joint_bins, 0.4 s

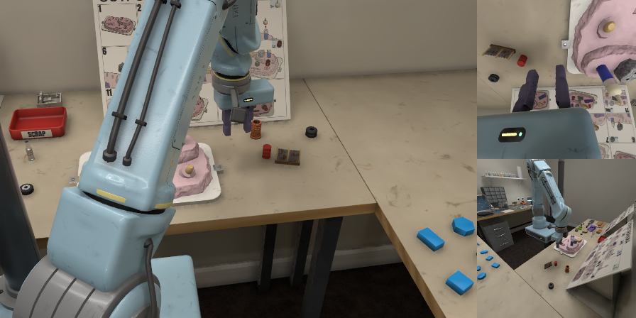R joints -51 34 18 106 -28 50 -36, 281 440 104, 0 -2 -100, -99 -17 0, 30. Torso joints 506. Camera 134 -321 631, 17 77 -61, 98 -18 4

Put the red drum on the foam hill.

130 152 115 92 133 138 147 106 128
